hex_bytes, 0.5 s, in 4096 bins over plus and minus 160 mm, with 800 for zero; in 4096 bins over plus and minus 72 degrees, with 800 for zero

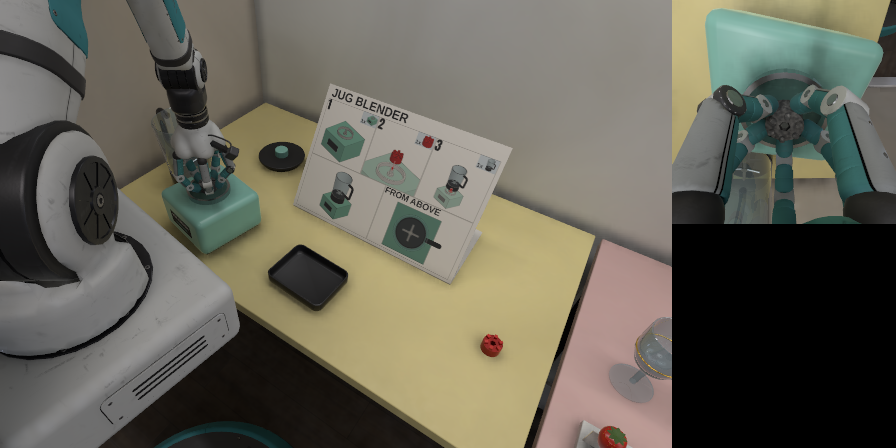R -257 594 721, 0 100 0, -100 0 -1, 29, tips 0 -22 146, 22 -8 146, 13 19 146, -13 18 146, -21 -7 146. Base. Camera 718, 2 70 71, 100 -3 0

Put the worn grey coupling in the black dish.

8317BC6E8800800800E988008297E47D58137DD7DD7D07CC81D7D67CB8348127D0800800800
